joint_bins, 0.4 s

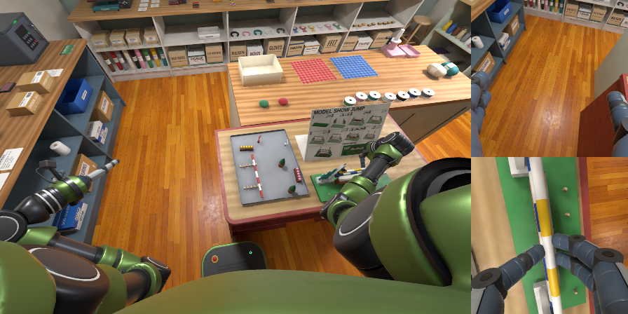R joints 56 23 81 17 -80 123, 393 -693 137, -23 -17 -96, -97 5 22, 7, tips 0 -13 145, 12 11 147, -12 12 146. L joints 56 -1 146 76 -112 76, 419 399 409, 81 14 -58, 17 -98 0, 126, tips 0 75 145, 12 -74 147, -12 -74 147. Torso joints 774. Base. Camera 99 -12 904, 51 -8 -86, -16 -99 0

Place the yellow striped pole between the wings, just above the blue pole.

128 128 128 128 128 128 22 128 119 131 128 137 131 128 136 130 128 128 128 128 128 128 255 128 128 128 128 128 128 128 128 128 128 128 128 128
